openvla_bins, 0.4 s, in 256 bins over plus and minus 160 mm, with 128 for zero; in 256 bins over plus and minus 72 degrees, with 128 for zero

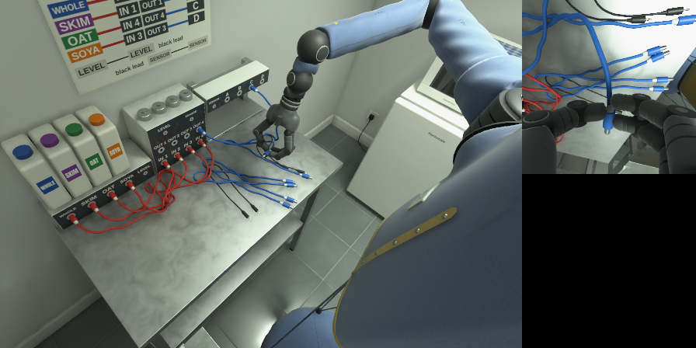R 26 -74 1023, -33 76 56, 84 51 -20, 5, tips 0 -14 158, 15 11 159, -15 15 160. Base. Camera 898, 10 -63 -77

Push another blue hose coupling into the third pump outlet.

77 119 128 127 164 172 0 128 128 128 128 128 128 128 128 128 128 128 128
